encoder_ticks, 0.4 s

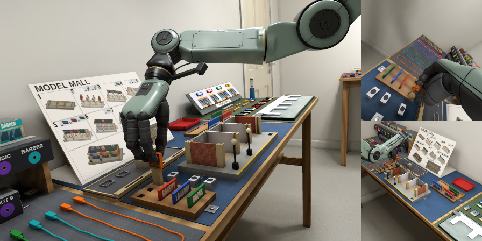R joints -1 39 56 34 -82 -70, 732 128 90, 0 0 -100, 35 94 0, 15, tips 20 40 149, 31 74 150, 8 74 150, -13 48 80. Torso joints 756. Base. Camera 523 670 281, 24 -95 -21, -97 -23 -10
2041,2490,2691,2440,1114,1252,15,20,40,149,31,74,150,8,74,150,-13,48,80,756,0,0,2048

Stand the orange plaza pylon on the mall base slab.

2041,2491,2690,2440,1114,1252,0,19,43,149,31,65,150,8,65,150,-13,48,79,756,0,0,2048
